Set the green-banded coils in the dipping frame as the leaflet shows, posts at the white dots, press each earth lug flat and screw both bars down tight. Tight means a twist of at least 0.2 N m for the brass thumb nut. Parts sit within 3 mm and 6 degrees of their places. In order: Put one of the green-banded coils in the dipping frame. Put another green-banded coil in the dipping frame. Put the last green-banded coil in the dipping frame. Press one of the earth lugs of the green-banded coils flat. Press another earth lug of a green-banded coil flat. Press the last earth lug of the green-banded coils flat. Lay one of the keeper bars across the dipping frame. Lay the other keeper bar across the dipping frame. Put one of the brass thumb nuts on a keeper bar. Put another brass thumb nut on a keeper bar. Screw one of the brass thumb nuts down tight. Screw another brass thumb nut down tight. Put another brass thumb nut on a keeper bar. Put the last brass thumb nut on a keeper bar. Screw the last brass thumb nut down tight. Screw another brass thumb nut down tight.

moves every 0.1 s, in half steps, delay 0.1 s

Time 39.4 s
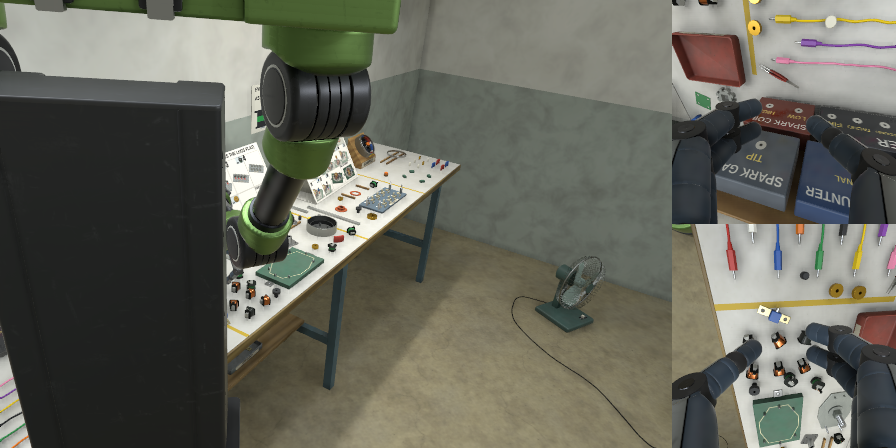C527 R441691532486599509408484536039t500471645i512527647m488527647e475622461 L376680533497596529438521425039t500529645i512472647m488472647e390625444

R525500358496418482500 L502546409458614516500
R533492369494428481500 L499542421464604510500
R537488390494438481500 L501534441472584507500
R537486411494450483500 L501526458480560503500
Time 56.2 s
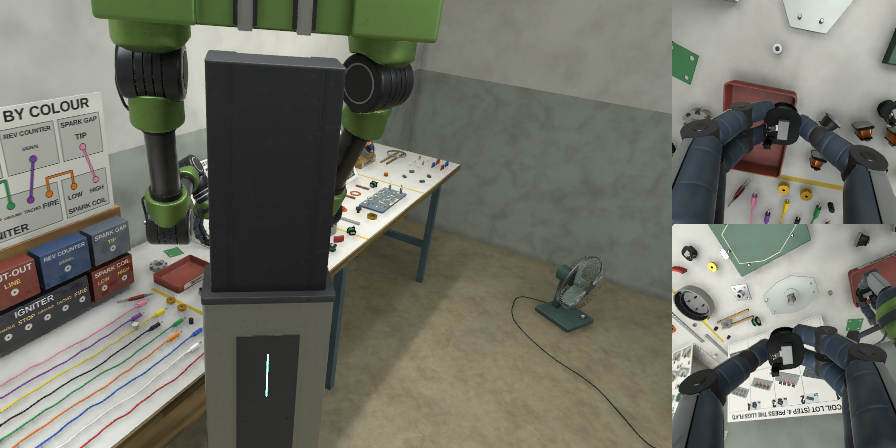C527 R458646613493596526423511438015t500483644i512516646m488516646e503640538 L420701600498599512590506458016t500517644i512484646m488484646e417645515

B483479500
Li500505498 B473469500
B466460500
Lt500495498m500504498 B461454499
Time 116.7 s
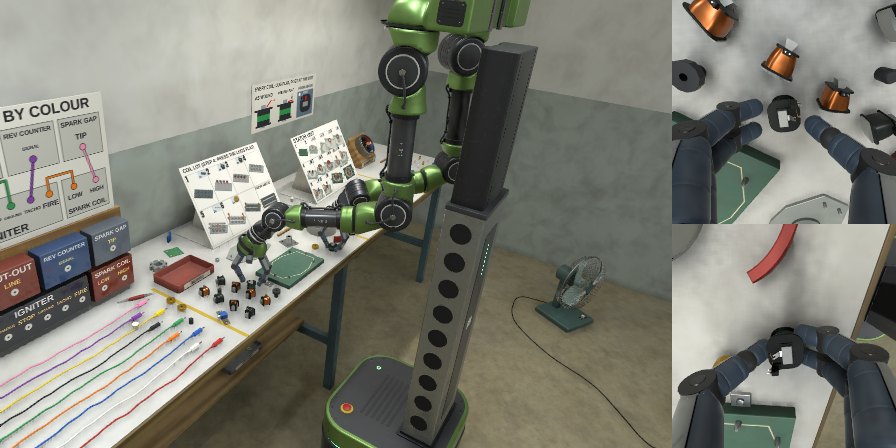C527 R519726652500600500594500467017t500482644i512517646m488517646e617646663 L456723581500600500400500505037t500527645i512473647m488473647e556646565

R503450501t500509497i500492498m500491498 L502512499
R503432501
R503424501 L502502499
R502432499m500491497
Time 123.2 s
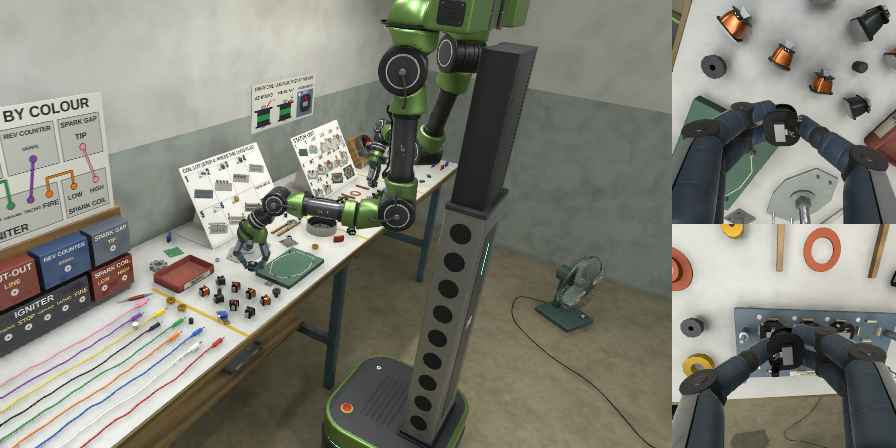C527 R562705764499600509551492586015t500484644i512515646m488516646e597641693 L456710581500600500400500505015t500516644i512484646m488484646e559646565

R558510573480626497500
R551512588492630496500 L501498497
R547514596499634496500
R546514598502634495500 Lt500491497
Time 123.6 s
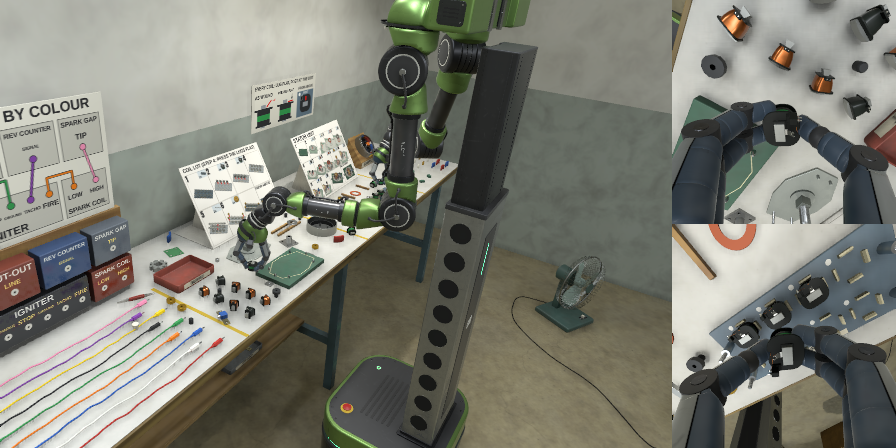C527 R571707773503600497590499545015t500484644i512515646m488516646e600638699 L456710581500600500400500505015t500516644i512484646m488484646e559646565

R543514595504628494500
R539512586504614494500
R531510568505590496500
R521504548506564498500
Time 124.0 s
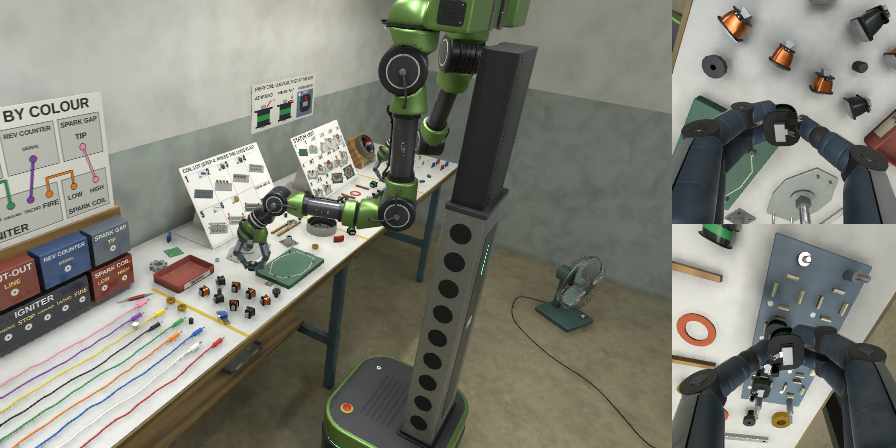C527 R577710788503600494597496477015t500484644i512515646m488516646e602637703 L456710581500600500400500505015t500516644i512484646m488484646e559646565

R512502528506538498500
hold
hold
R501498497
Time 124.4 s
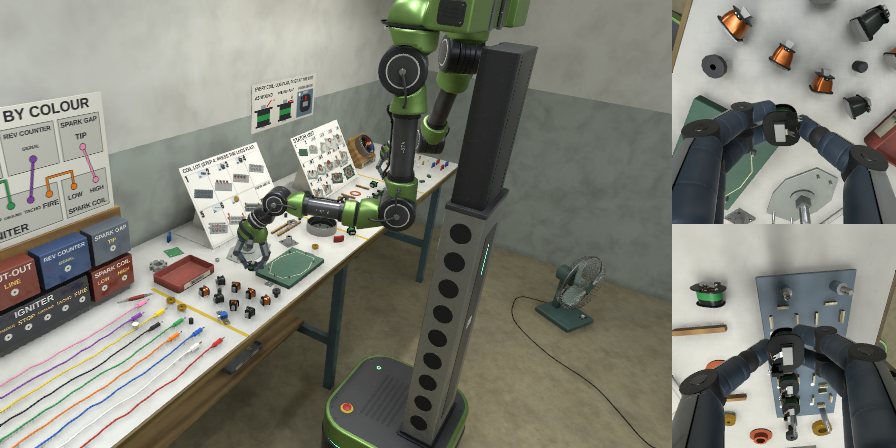C527 R580710795502600495587496451015t500484644i512515646m488516646e602636704 L456710581500600500400500505015t500516644i512484646m488484646e559646565

hold
hold
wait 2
R501496496
hold
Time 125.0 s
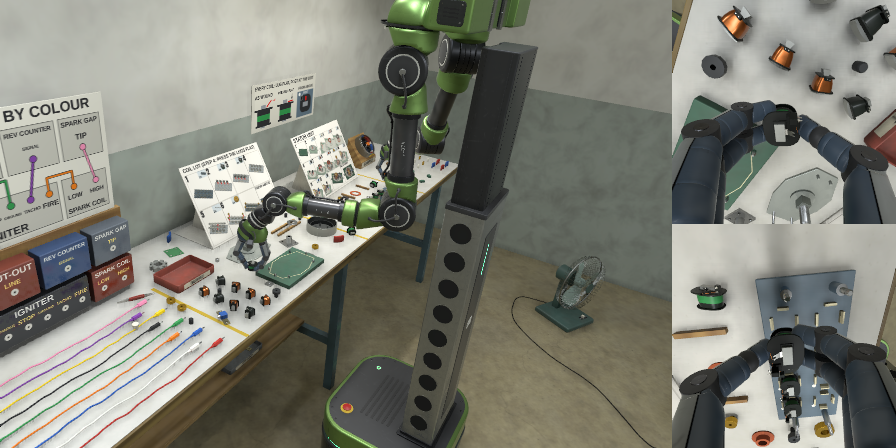C527 R580711795502600496587496450015t500484644i512515646m488516646e602636704 L456710581500600500400500505015t500516644i512484646m488484646e559646565

hold
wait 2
R499502498
R499510498
R499520498
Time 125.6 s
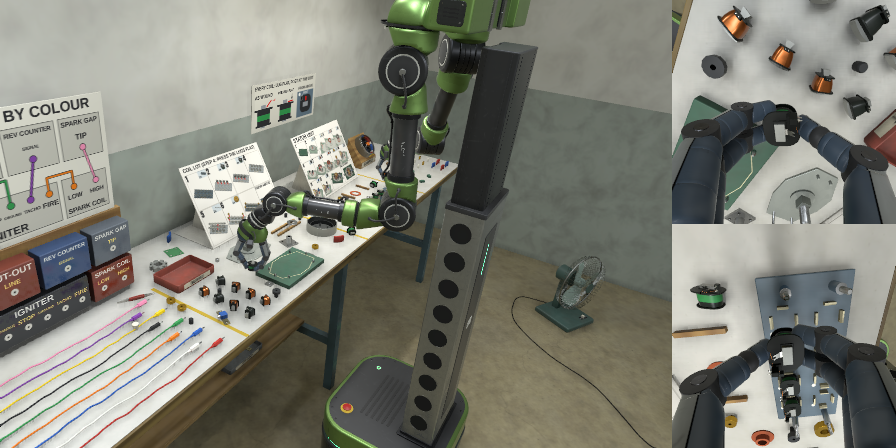C527 R580711795503600496587496450015t500484644i512515646m488516646e602636704 L456710581500600500400500505015t500516644i512484646m488484646e559646565

R501530497
R501538497
R501540497
R501538497
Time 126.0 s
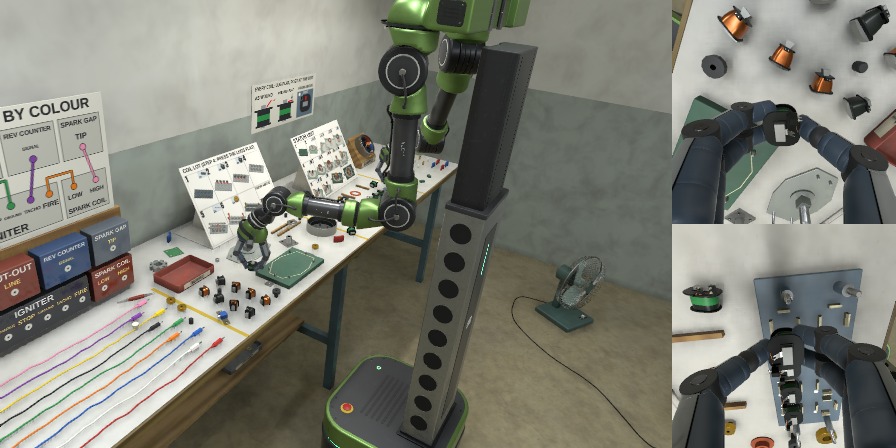C527 R580715794503600496587496450015t500484644i512515646m488516646e602636705 L456710581500600500400500505015t500516644i512484646m488484646e559646565

R501532497 Lm500510496
R501526497i500494499
R501522497
R501516497
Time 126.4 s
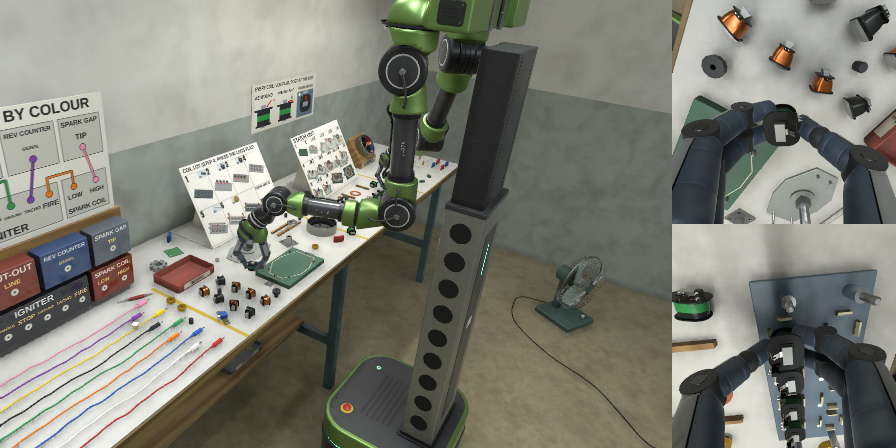C527 R580721795503600496587496450015t500484644i512516646m488516646e602634707 L456710581500600500400500505015t500516644i512485646m488484646e559646565

R501510497
hold
R499500498
hold
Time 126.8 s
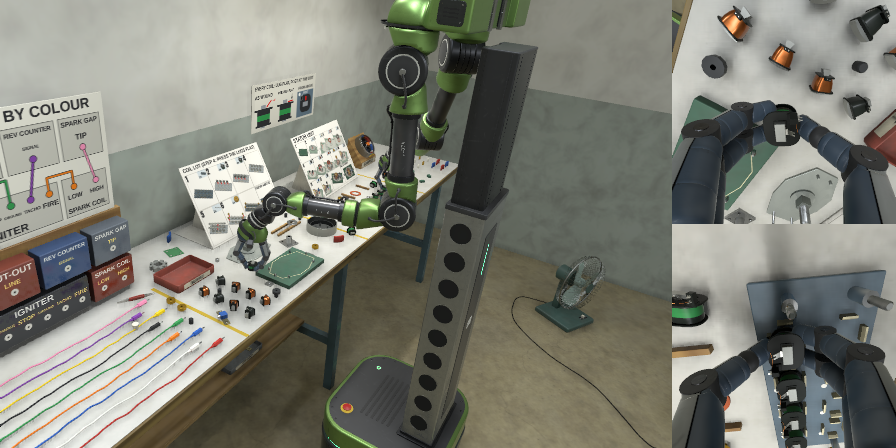C527 R580723795502600496587496450015t500484644i512516646m488516646e601634708 L456710581500600500400500505015t500516644i512485646m488484645e559646565

hold
Rt500507498i500495498m500493497 L499488498500496500500
R501498497t500502499i500498499m500497499 L499476498500490500500
Rt500499500i500501500m500501500 L499462498500484500500
Rt500498500i500502500m500502500 L501456497500480500500
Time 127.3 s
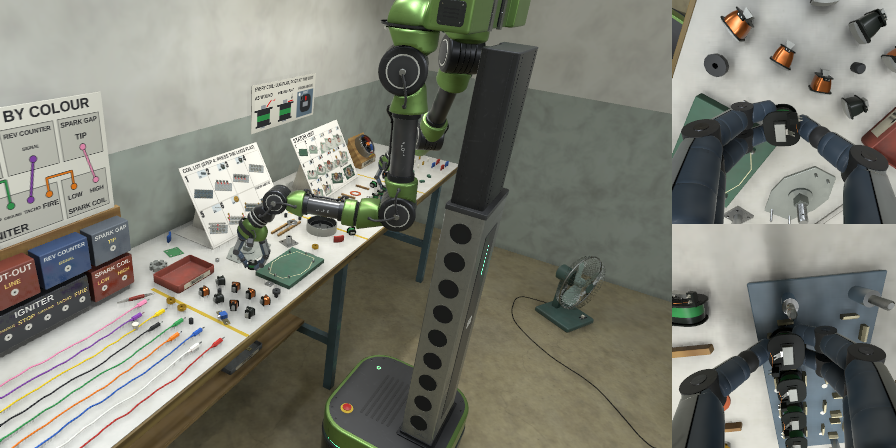C527 R580723794502600496587496450016t500483644i512516646m488517646e601634708 L456708581500600500400500502015t500516644i512485646m488485645e559646565

Rt500497500i500503500m500503500 L501458497500480500500
R501496497t500496500i500505500m500504500 L502464499500482500500
R501492497t500491501i500511501m500509501 L501474497
R501488497i500513501m500510501
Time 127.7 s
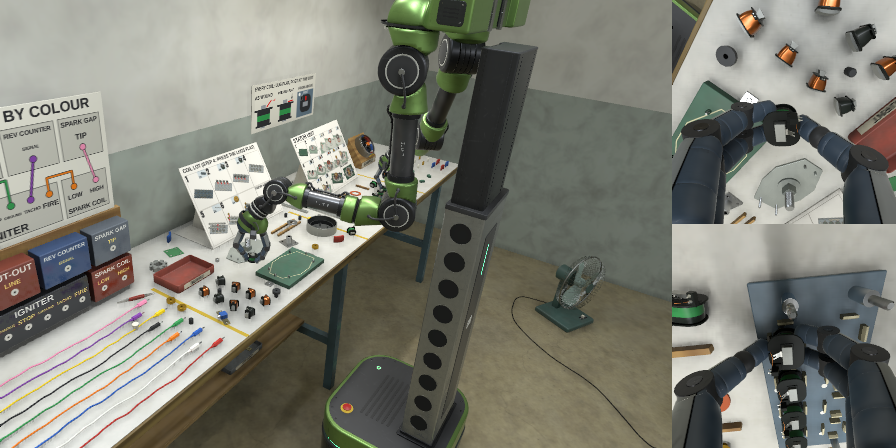C527 R580723795502600496587496450023t500479644i512519646m488520646e601634708 L456702581500600500400500492015t500516644i512485646m488485645e559646564

R501474497i500512501
R499458496i500505500m500502500
R492440488i500499500
R479428476498500501500i500497500
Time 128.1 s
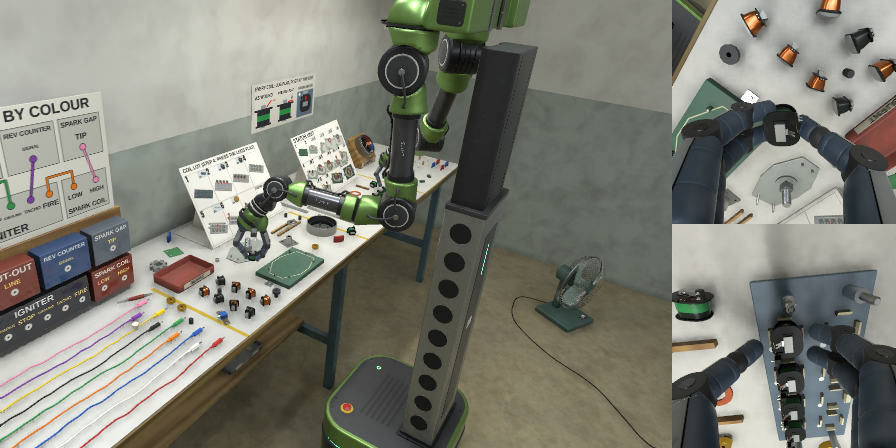C527 R580719794503600496587496450039t500473645i512530647m488528647e602635707 L456701581500600500400500491015t500516644i512485646m488485645e558646564

R457424456495500504500 L499500498
R433426433491500505500
R408434410490500508500
R391440392488500508500
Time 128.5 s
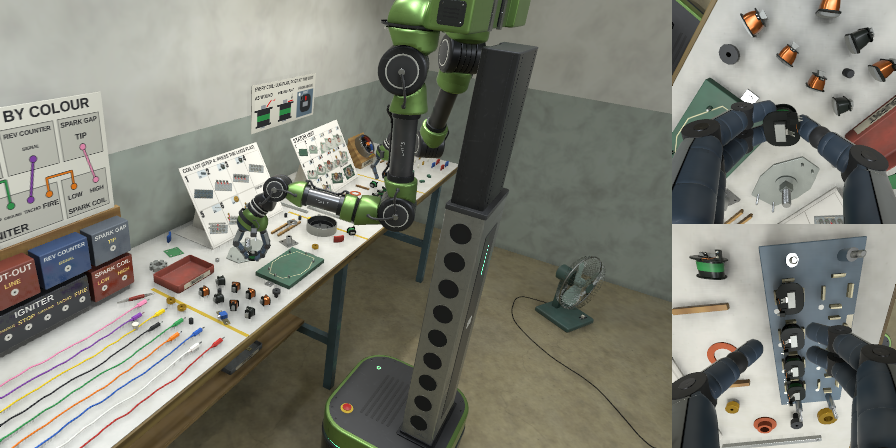C527 R573708788501600494587496450038t500472645i512527647m488527646e601638699 L456701581500600500400500491015t500516644i512485646m488485645e558646564

R382444383487502511500
R378446378487502511500
R378446378487502511500
R378448378487500511500
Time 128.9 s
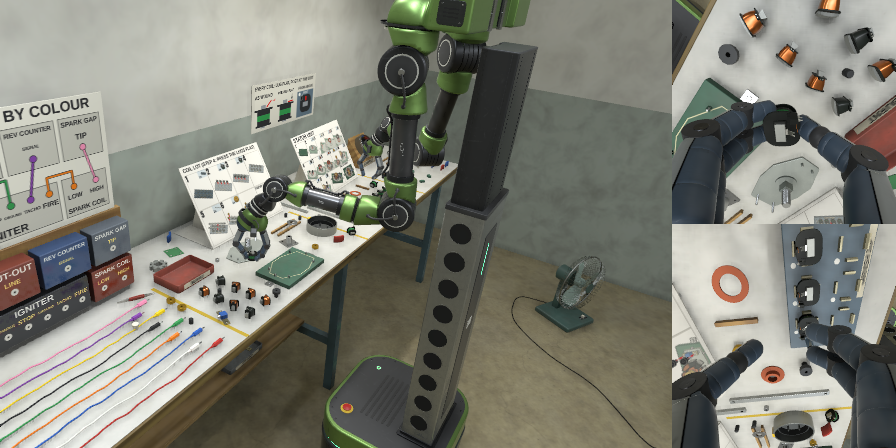C527 R554699770496599488586498450038t500472645i512527647m488527646e598643687 L456701581500600500400500491015t500516644i512485646m488485645e558646564

R376448379485500512500
R378448380485502512500
R385452386487502511500
R398456398489502510500
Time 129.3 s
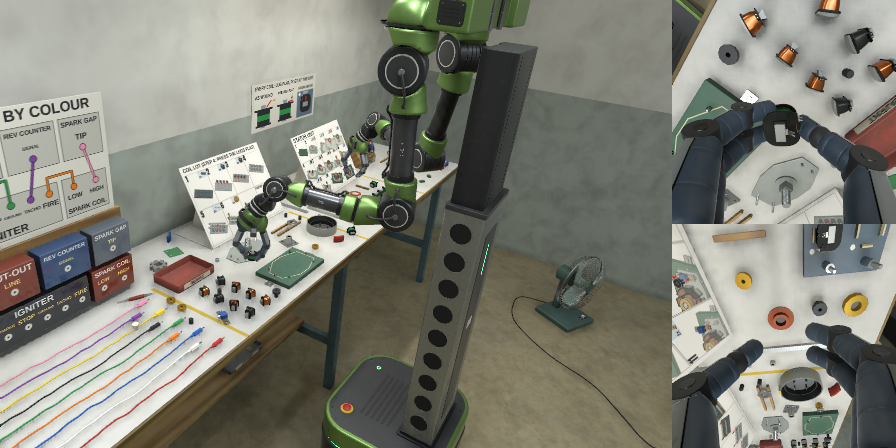C527 R535691751491598481586499449038t500472645i512527647m488527646e597645678 L456701581500600500400500491015t500516644i512485646m488485645e558646564

R420466420490500508500
R446474443
R470484468495500504500
R486492484
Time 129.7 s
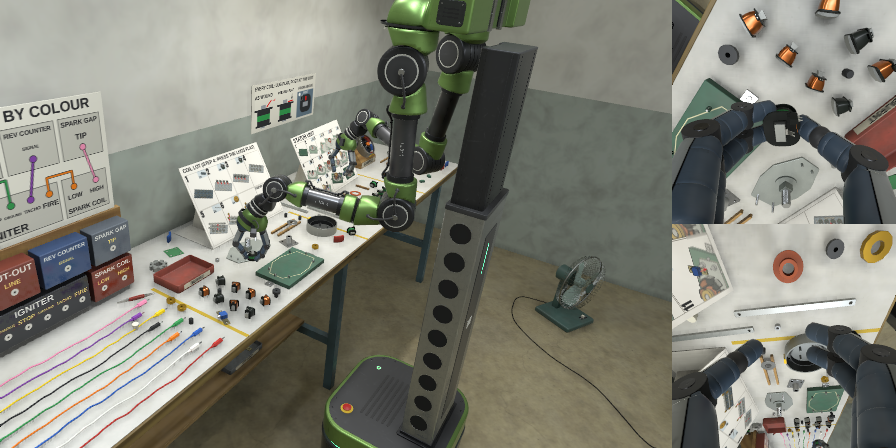C527 R522686739487596477586499449038t500472645i512527647m488527646e596645675 L456701581500600500400500491015t500516644i512485646m488485645e558646564

hold
hold
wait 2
B501502501
B502506502
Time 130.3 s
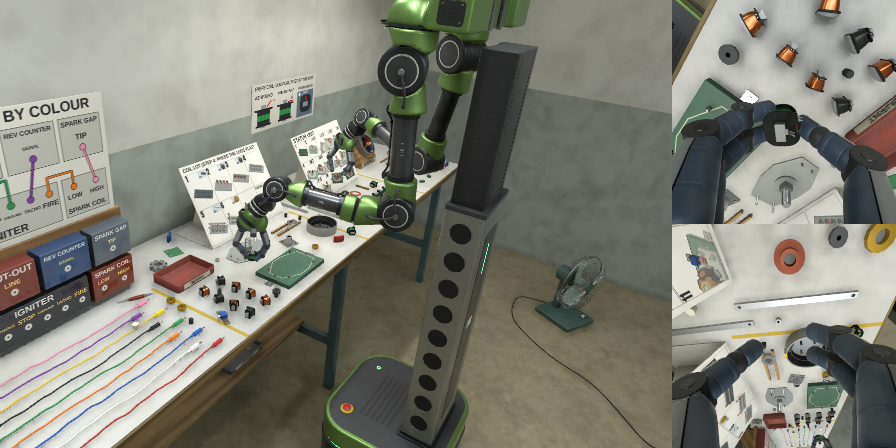C527 R521686738486596476586500449038t500472645i512527647m488527646e596645674 L456701581500600500400500491015t500516644i512485646m488485645e558646564

B505513504
B508520507
B511527510
B513534512
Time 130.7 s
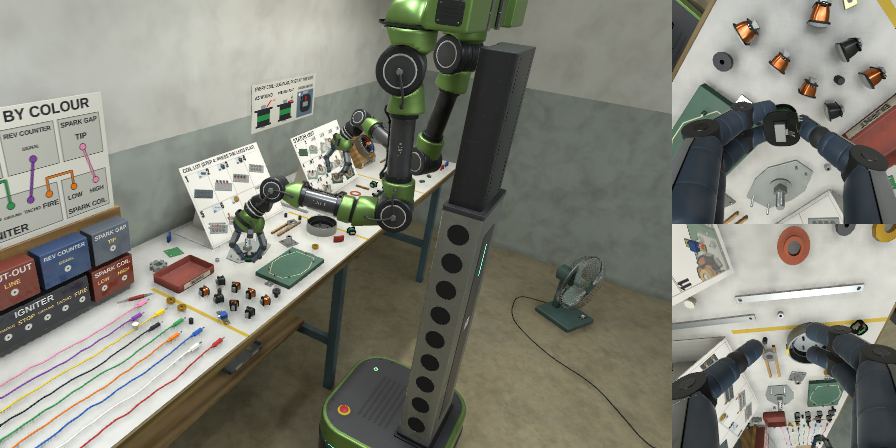C527 R516686735486596475587500450038t500472645i512527647m488527646e591645671 L453700577500600499401500490015t500516644i512485646m488485645e555646561

B515541514
B517546517
B520551519
B521556520
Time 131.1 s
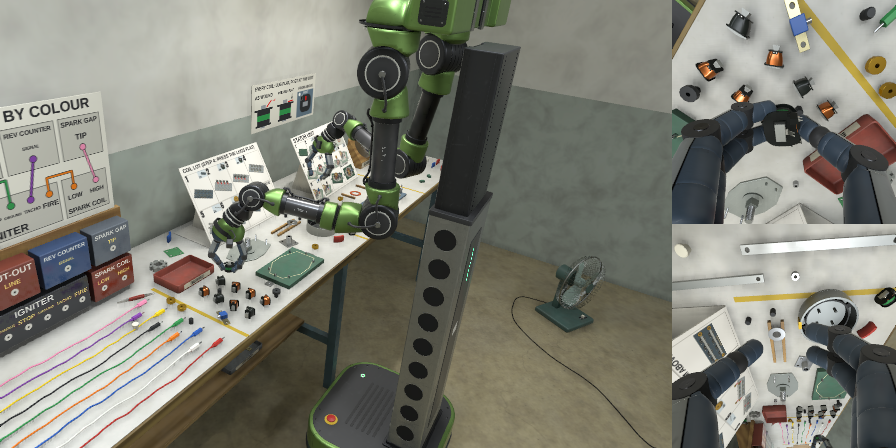C527 R494686718488596475589500454038t500472645i512527647m488527646e569645657 L438701557500600500401500485015t500516644i512485646m488485645e539646544

B523560521
B524564523
B525567524
B525569525
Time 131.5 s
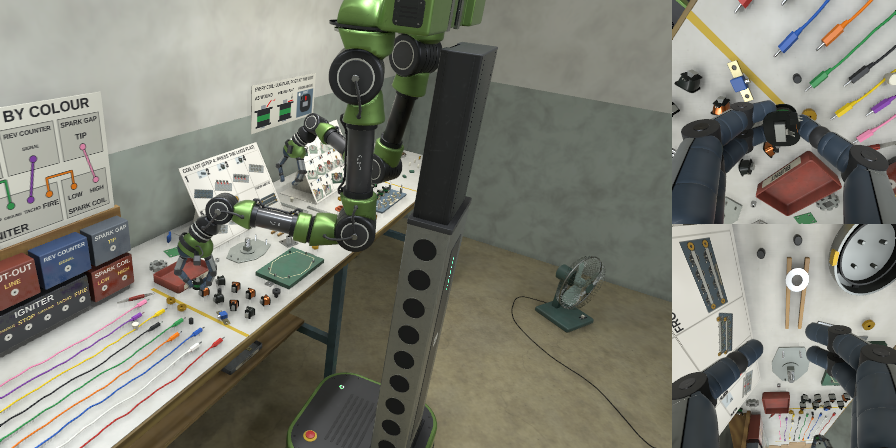C527 R470686698489596474591500459038t500472645i512527647m488527646e551645643 L423701534500600500402500479015t500516644i512485646m488485645e526646529

B526570525
B526571525
B526571525
B526570525
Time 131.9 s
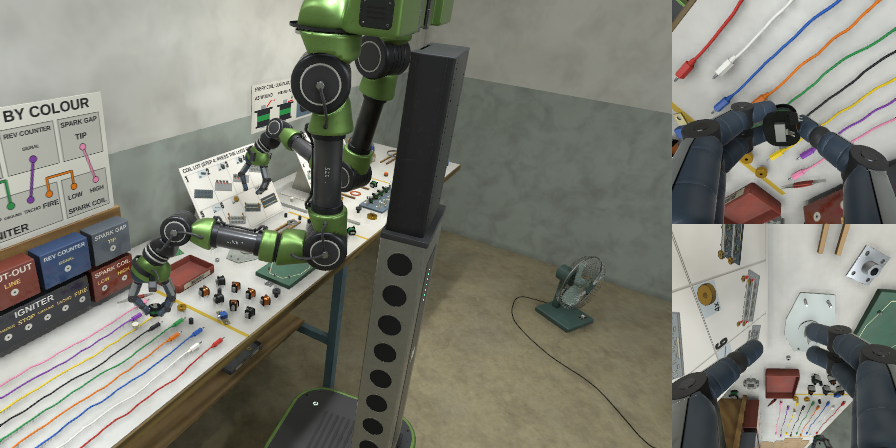C527 R439686668491596474594500466038t500472645i512527647m488527646e525645619 L404701502500600500404500472015t500516644i512485646m488485645e508646505

B526568525
B525566524
B523563523
B522559521
